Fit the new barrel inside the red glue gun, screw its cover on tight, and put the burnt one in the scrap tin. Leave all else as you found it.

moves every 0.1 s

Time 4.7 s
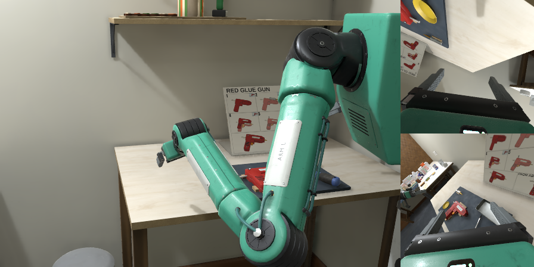C516 R608584597412546514532534588110e684612518 L484602529481558580411524462110e534597407

R501499499 L501499499
R501497499 L501497499
R501492499e500493500 L500491499e500493501
R500484498e500485499 L500484499e500484500
R500478498e500479500 L501478498e500479500
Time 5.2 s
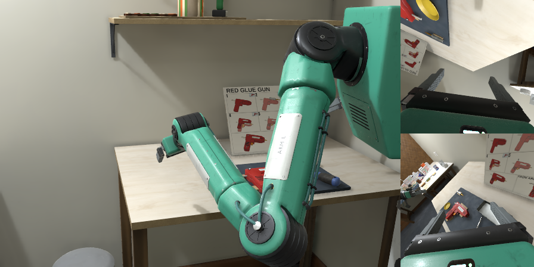C516 R608579597412546514532534588110e684609518 L484597530482558580411524462110e534593407

R501474498e501478502 L501473498e499479501
R501474499e501478503 L500474499e498479502
R501477499e500479501 L500477499e499479501
R500479499e500479501 L501478499e500480500
R500478499e500479500 L501478499e500480501
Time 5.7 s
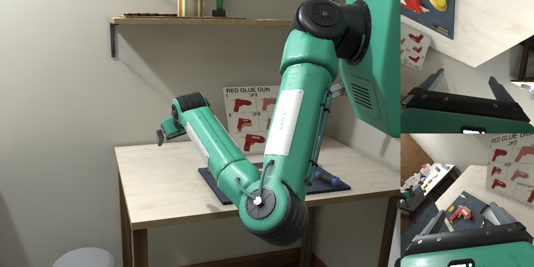C516 R608568597412546513532534588110e683597519 L484585529482558580411524462110e533582407

R501477499e500479500 L501478499e500479501
R501479499e500479500 L500478498e500479500
R501480498e500480499 L500479498e501480500
R500479498e500480500 L501479499e500480500
R500480499e500480499 L501481499e501480500
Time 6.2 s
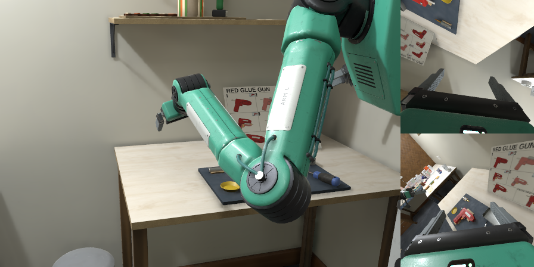C516 R608555597412546514532534588110e684585519 L484573530482558580411524462110e533570407

R501486499e499482497 L500486499e503481499
R501494498 L500493499e502489499
R501498498
hold
L501497499
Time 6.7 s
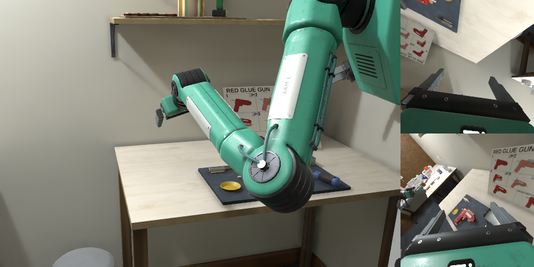C516 R608553597412546514532534588110e684581518 L484571529482558579411525461110e534565407

hold
hold
B500506503
B501517508
B502530514
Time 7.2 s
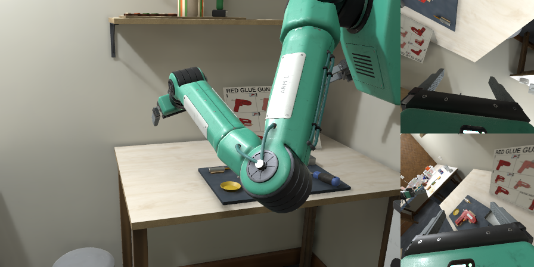C516 R605553596412546513531534589110e680581518 L481569528480558579411524461110e532565406

B502542520
B502551525
B502559528
B502561530
R501499498 B502562530
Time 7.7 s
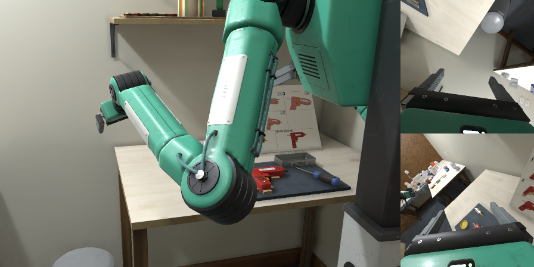C516 R557553592411546503521534592110e645581522 L441570510472558577416524451110e509565396

B502559529
B502554526
B502545522
B502535517
B501523511
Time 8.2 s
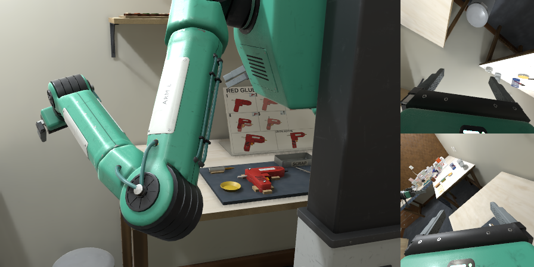C516 R521553584412546496514534593110e612581522 L412570493466558574420525445110e488565384

hold
hold
hold
hold
hold
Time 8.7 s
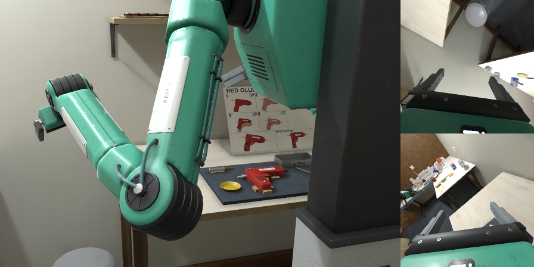C516 R521553584411546496513534593110e610581522 L412570493466558574421524444110e486565383

hold
hold
hold
hold
hold
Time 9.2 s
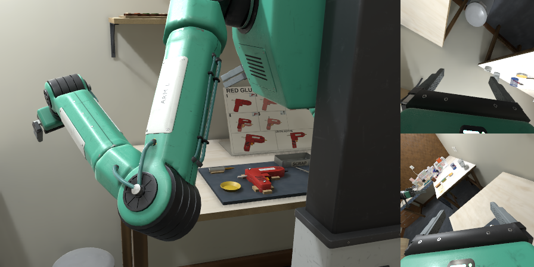C516 R520553584411546496513534593110e610581522 L412570493466558574421524444110e486565383

hold
R500498499500500501500
R500497498501500503500
R499494497501501506500e503502494
R499491496502502509500e506503491
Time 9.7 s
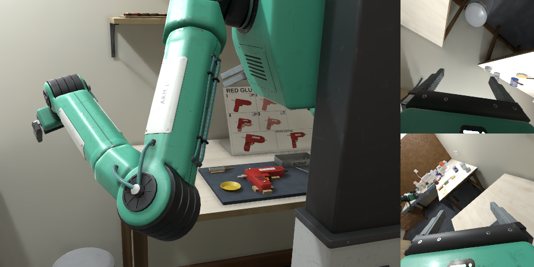C516 R520552584410542495512537592110e610581521 L411570493466558574421524444110e486565383

R499489495502502512500e505504488
R499486494502502515500e504505486
R501481493503503519500e506505483
R504478491502504522500e507506479
R508476490501505525500e508506477
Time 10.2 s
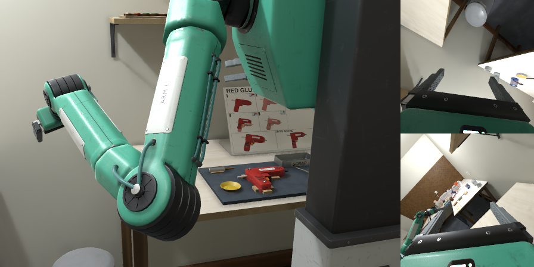C516 R522542581401512497504554584110e618584516 L411570493466558574421524444110e486565383

R513474489500506528500e509506474
R519472489499507530500e508506472
R526472489498508533500e509505470
R534474488495508536500e510504468
R542478489493509537500e509502466
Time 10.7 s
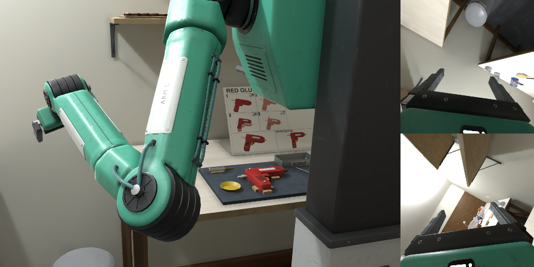C516 R537528585406469515482580557110e631586507 L412570493466558574421525444110e486565383

R549484490491510539500e509501464
R555493491488510540500e509500463
R559504491485510541500e510499463
R561515492483511541500e509497463
R561527491480512542500e509495463
